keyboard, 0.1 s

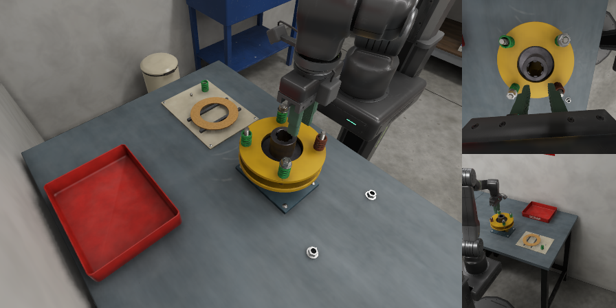R 129 384 396, 0 100 0, 72 0 69, 31. Base. Camera 581, -1 77 64, 100 1 0

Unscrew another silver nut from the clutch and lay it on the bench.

> a5 f1 w25 e8
